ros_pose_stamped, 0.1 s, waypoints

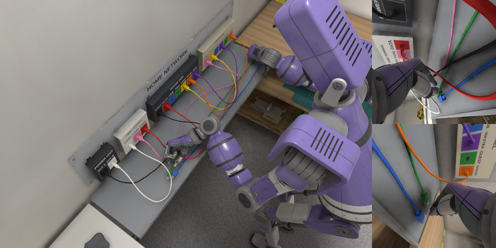R 484 -465 26, -1 -75 -66, 100 0 -1, 0, tips 14 43 125, 17 52 126, 6 44 71, -10 40 63. L 483 275 27, -16 74 -65, -98 -21 -1, 0, tips 15 -37 124, 16 -57 125, 6 -43 74, -10 -40 66. Base. Camera 102 661 1077, 35 -45 -82, -82 -58 -3
right_pose: {position: {x: 0.4837, y: -0.4646, z: 0.0263}, orientation: {x: 0.644, y: 0.644, z: -0.295, w: 0.290}}
right_gripper: {position: 0.0000}
right_thumb: {thumb_x: 0.0143, thumb_y: 0.0430, thumb_z: 0.1255}
right_index: {index_x: 0.0171, index_y: 0.0520, index_z: 0.1258}
right_middle: {middle_x: 0.0061, middle_y: 0.0436, middle_z: 0.0710}
right_ring: {ring_x: -0.0101, ring_y: 0.0403, ring_z: 0.0629}
left_pose: {position: {x: 0.4832, y: 0.2751, z: 0.0271}, orientation: {x: -0.709, y: 0.570, z: 0.322, w: 0.263}}
left_gripper: {position: 0.0000}
left_thumb: {thumb_x: 0.0152, thumb_y: -0.0371, thumb_z: 0.1240}
left_index: {index_x: 0.0164, index_y: -0.0572, index_z: 0.1252}
left_middle: {middle_x: 0.0062, middle_y: -0.0435, middle_z: 0.0740}
left_ring: {ring_x: -0.0098, ring_y: -0.0404, ring_z: 0.0662}
base: {forward: 0.0000, left: 0.0000, turn_left: 0.000}

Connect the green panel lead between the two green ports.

right_pose: {position: {x: 0.4908, y: -0.4639, z: 0.0137}, orientation: {x: 0.645, y: 0.642, z: -0.292, w: 0.294}}
right_thumb: {thumb_x: 0.0167, thumb_y: 0.0597, thumb_z: 0.1196}
right_index: {index_x: 0.0196, index_y: 0.0358, index_z: 0.1190}
right_middle: {middle_x: 0.0061, middle_y: 0.0437, middle_z: 0.0659}
right_ring: {ring_x: -0.0101, ring_y: 0.0413, ring_z: 0.0578}
left_pose: {position: {x: 0.4829, y: 0.2752, z: 0.0133}, orientation: {x: -0.710, y: 0.569, z: 0.325, w: 0.259}}
left_gripper: {position: 0.0002}
left_thumb: {thumb_x: 0.0152, thumb_y: -0.0363, thumb_z: 0.1242}
left_index: {index_x: 0.0163, index_y: -0.0578, index_z: 0.1253}
left_middle: {middle_x: 0.0062, middle_y: -0.0434, middle_z: 0.0741}
left_ring: {ring_x: -0.0098, ring_y: -0.0404, ring_z: 0.0664}
base: {forward: 0.0000, left: 0.0003, turn_left: 0.000}
